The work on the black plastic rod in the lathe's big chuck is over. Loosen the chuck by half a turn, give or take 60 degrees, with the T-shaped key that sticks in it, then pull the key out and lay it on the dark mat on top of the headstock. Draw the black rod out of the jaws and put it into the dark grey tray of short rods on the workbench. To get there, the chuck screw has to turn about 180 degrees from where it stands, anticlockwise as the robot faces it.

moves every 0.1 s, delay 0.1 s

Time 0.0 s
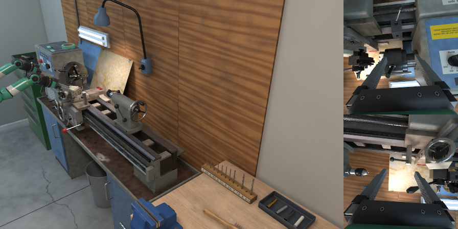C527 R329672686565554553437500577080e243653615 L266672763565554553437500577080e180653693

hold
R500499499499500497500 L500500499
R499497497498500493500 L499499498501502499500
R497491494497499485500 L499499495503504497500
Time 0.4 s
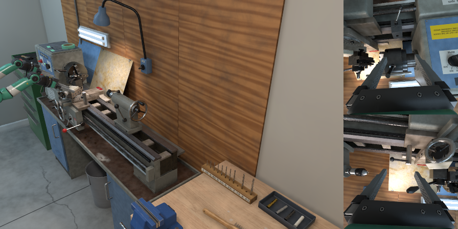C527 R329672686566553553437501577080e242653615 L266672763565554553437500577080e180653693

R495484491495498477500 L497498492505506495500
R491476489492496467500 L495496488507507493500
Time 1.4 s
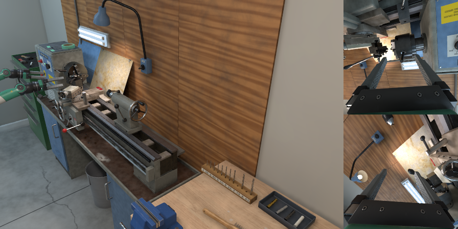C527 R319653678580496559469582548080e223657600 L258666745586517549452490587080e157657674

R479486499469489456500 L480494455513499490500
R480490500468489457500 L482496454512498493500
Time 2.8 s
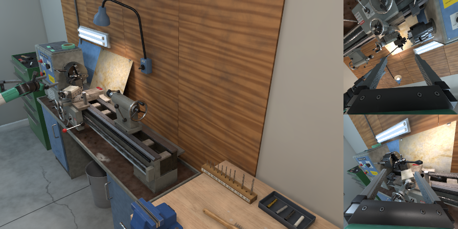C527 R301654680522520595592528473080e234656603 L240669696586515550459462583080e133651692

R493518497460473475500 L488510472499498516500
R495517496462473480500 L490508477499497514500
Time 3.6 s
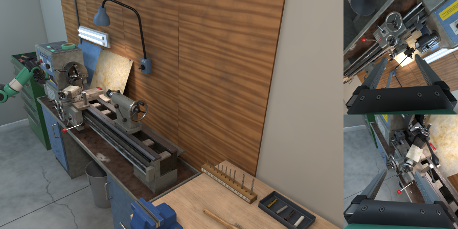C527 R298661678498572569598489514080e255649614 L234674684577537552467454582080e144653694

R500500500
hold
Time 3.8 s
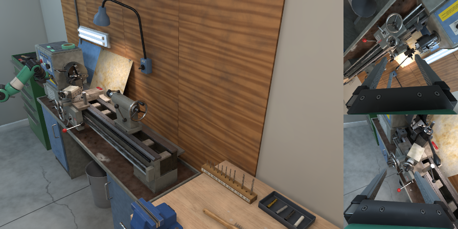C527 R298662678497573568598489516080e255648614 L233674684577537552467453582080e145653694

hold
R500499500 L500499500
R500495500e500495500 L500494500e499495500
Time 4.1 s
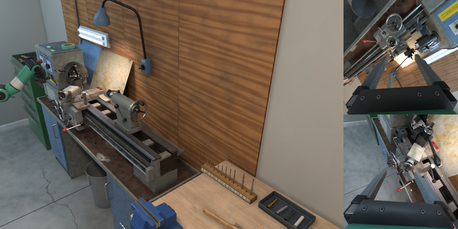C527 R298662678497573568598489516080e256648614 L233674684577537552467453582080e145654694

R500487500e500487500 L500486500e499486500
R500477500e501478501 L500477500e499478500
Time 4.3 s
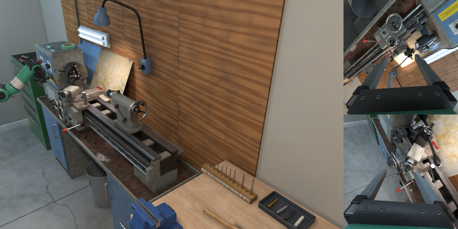C527 R298660678497573568598489516080e256647614 L233672684577537552467453582080e145652694

R500469500e502472501 L500469500e500473500
R500466500e503470502 L500466500e500471500
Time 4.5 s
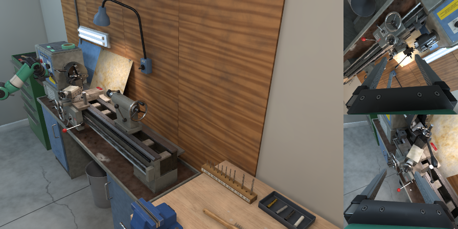C527 R298656678497573568598489516080e256643615 L233668684577537552467453582080e145648694

R500467500e502470501 L500467500e500471500
R500469500e501470501 L500470500e500471500
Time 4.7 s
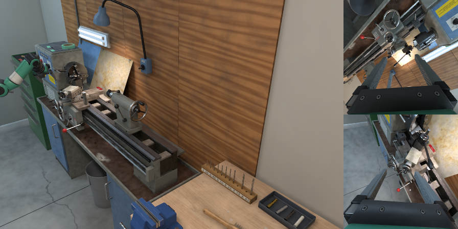C527 R298650678497573568598489516080e256638615 L233663684577537552467453582080e145644694

R500471500e500471500 L500472500e500471500
R500475500e498472499 L500476500e499471500
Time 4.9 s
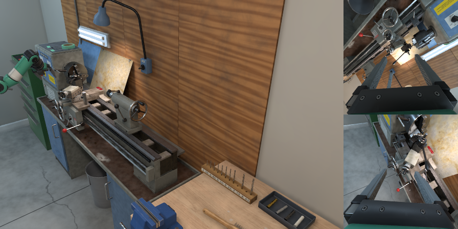C527 R298646678497573568598489516080e256634615 L233658684577537552467453582080e145639694

R500483500e497478499 L501483500e499476500
hold
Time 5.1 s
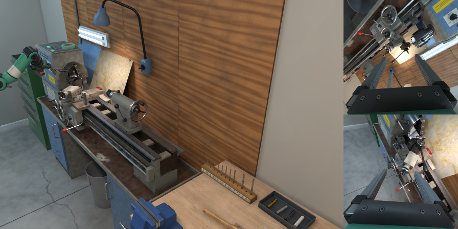C527 R298642678497573568598489516080e256630615 L234655684577537552467453582080e145635694

hold
hold
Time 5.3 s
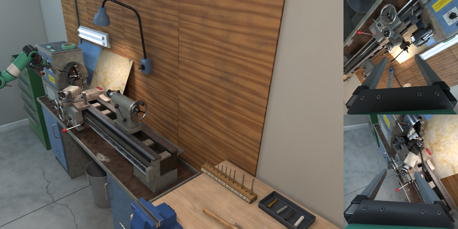C527 R298642678497573568598489516080e256628614 L234654684577537552467453582080e145633694

hold
B501500500
B508502501
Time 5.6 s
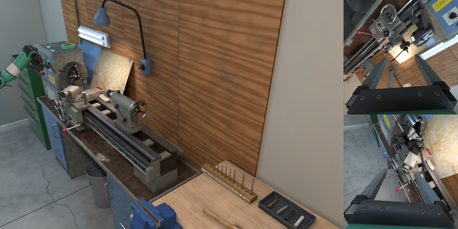C527 R298642678497573568598489516080e256628614 L234654684577537552467453582080e145633694

R500500500 B519506504
B532511506
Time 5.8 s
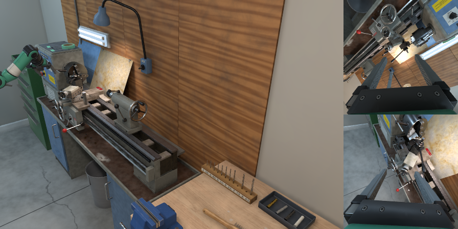C527 R299642680497573568598489516080e256628615 L235654685576537552467453582080e145633695

B543514508
B552517509
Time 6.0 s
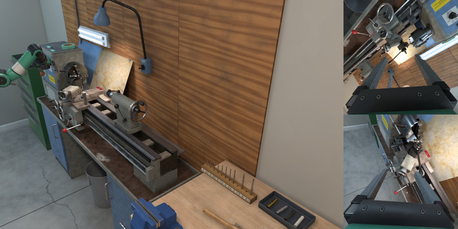C527 R304642690496573568598489517080e262628625 L239654694576537554465453581080e150634703

B559519511
B563521511
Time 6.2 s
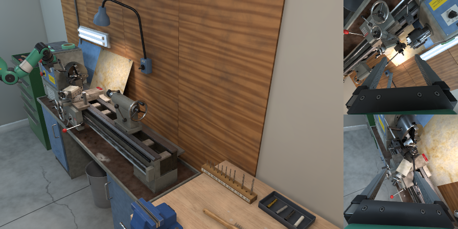C527 R310642702495573568598489519080e269628637 L245654705575537555464453581080e156634713

B565521512
B565521512
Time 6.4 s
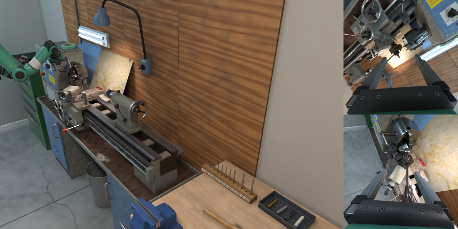C527 R315642712494573568597489520080e273628643 L250654715574537556463453580080e159634719

B561520511
B555518510
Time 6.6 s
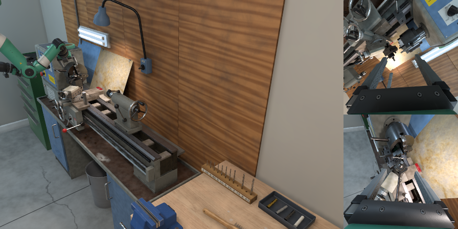C527 R323641729493573568597489522080e284628663 L258654731573537557462453580080e169634735

L499500499 B547515509
B538512507
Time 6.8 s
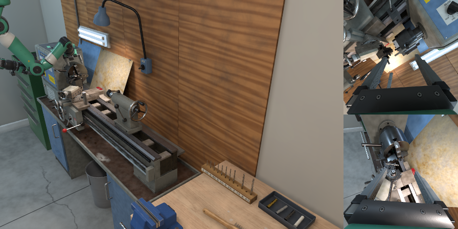C527 R326642738492573567597489523080e287628668 L262654738573537558461453579080e171633740

B526509505
B514505502
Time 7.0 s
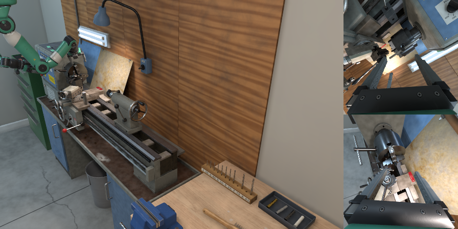C527 R330641747492573567596489524080e293628679 L265654747572537559460453579080e176633749

hold
hold
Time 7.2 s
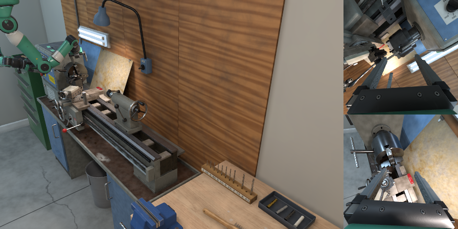C527 R331642748491573567596489524080e293628681 L266654748572537559460453579080e176633751

hold
hold
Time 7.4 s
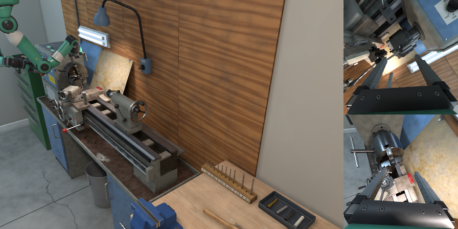C527 R330642747492573567596489524080e293628680 L266654747572537559460453579080e176633750

hold
L505502504
L510505509
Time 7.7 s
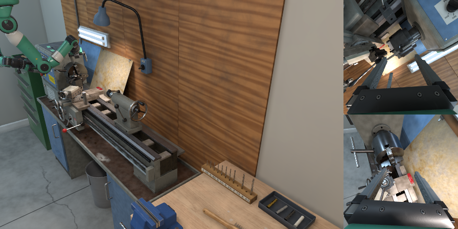C527 R330642747492573567596489524080e293628680 L266654747572537559460453579080e176634750

L519510518
L526514524
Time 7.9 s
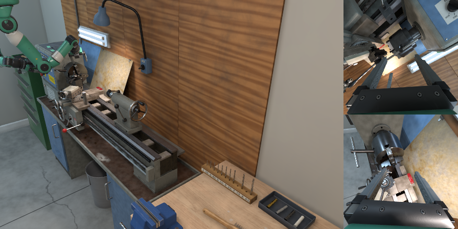C527 R330642747492573567596489524080e293628680 L267655749572537559460453579080e175634748

L530516527
L529516526
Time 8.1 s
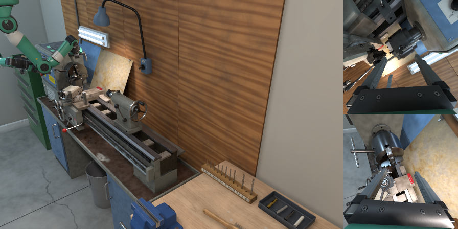C527 R330642747492573567596489524080e293628680 L272657753572537559460453579080e175634745

L527514523
L523512520499500500500
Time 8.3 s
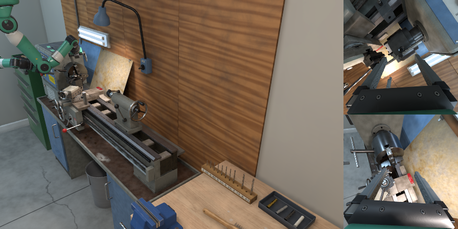C527 R330642747492573567596489524080e293628680 L276659757572537559460453579080e176635741

L517508514496498497500
L509505508491496493500
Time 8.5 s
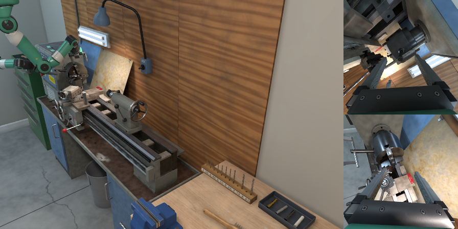C527 R330642747492573567596489524080e293628680 L279661759572537559460453579080e177635740

L504502503487494489500
L501500501484492487500
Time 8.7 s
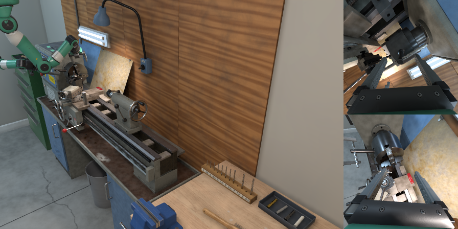C527 R330642747492573567596489524080e293628680 L281662761572538559456459580080e178635739

L500499501482490485500
L501498501480490484500
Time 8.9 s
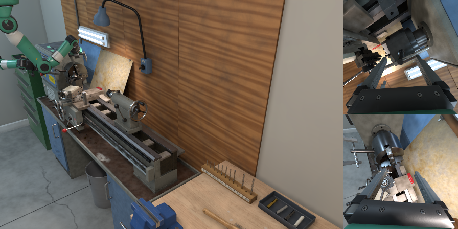C527 R330642747492573567596489524080e293628680 L281662761572537558452466581080e178635739

L501497501479489483500
L500499500479489483500
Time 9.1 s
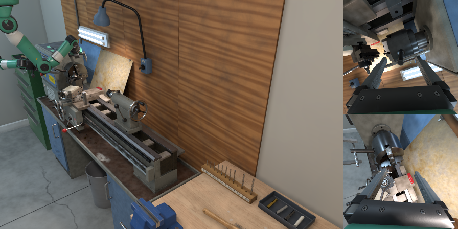C527 R330642748492573567596489524080e293628680 L282661761572537558444482581080e178635738

L500499500478488482500
L501498501475487480500
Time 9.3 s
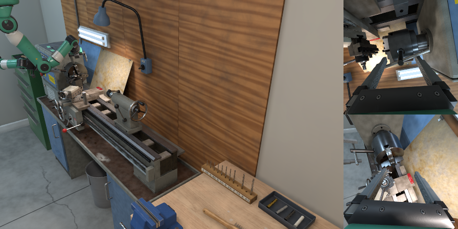C527 R330642748492573567596489524080e293628680 L282661761572537558439494579080e178635738

L501498501471484477500
L501498501465481472500
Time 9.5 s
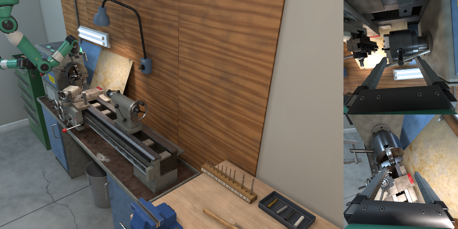C527 R330642748492573567596489524080e293628680 L282661761572537558436503577080e178635738

L501498501459478467500
L501498501453475462500
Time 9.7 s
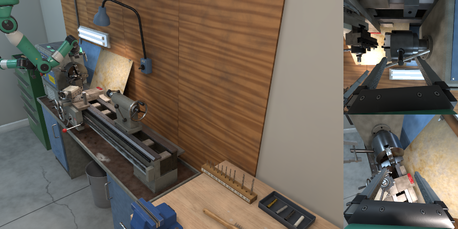C527 R330642748491573567596489524080e293628680 L282661761572537558433519572080e178635738

L501498501447472458500
L500499501447472458500
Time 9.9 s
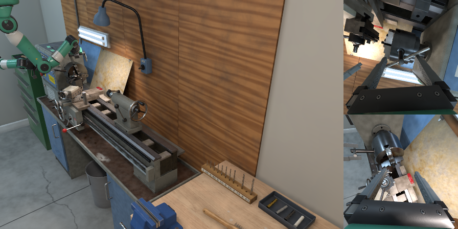C527 R330642747492573567596489524080e293628680 L282661761572537558431547555080e178635738

L499500501447472457500
L500500500446472457500
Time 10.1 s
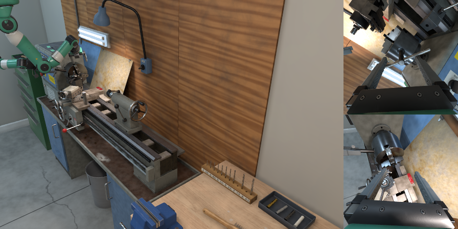C527 R330642747492573567596489524080e293628680 L282661762572538558438573529080e178635738

L500500500446471456500
L500500500446472456500
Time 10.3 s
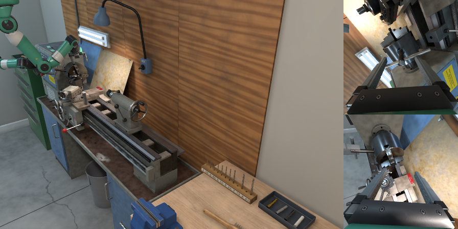C527 R330642748492573567596489524080e293628680 L282661762572538558455589497080e178635738

L500501500448472457500
L499502499450474459500
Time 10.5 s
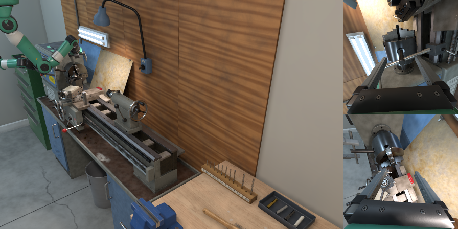C527 R330642748492573567596489524080e293628680 L282661762572538559480592466080e178636738

L499503499454476462500
L499504499458478466500
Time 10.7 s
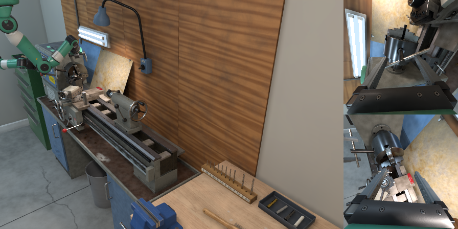C527 R330642748492573567596489524080e293628680 L282661762572538559506581441080e178635738

L499503499465481471500
L500502499471485476500
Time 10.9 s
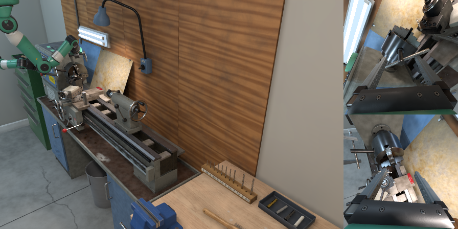C527 R330642747491573567596489524080e293628680 L281662761572538559526563427080e178635738

L500501500478488482500
L500501500483492487500
